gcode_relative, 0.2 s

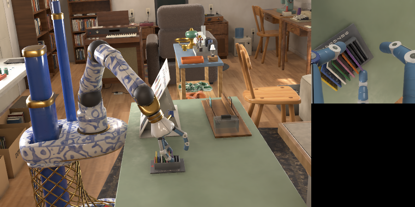R 394 -485 61, 41 -3 -91, 38 -90 20, 67, tips 0 -42 147, 35 20 146, -36 21 147. Base. Camera 221 -1841 721, 8 94 -32, 99 -10 -6

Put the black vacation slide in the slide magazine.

G91 G1 X0.0 Y-0.1 Z12.7
M100 (thumb) 0.0 1.4 0.0
